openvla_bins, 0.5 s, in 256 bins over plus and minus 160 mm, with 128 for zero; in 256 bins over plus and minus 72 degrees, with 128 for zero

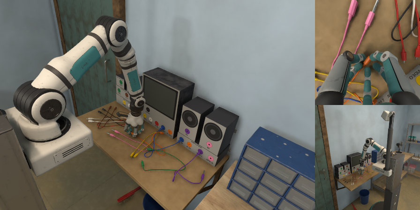R -146 162 1240, -17 77 62, 85 -21 49, 28, tips 0 -22 147, 21 -7 146, 13 18 146, -13 18 147, -21 -7 147. Base. Camera 853, 7 -83 -55

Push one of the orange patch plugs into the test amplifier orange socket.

127 136 133 128 128 128 47 128 128 128 128 128 128 128 128 128 128 128 128 128 128 128 128 128 128
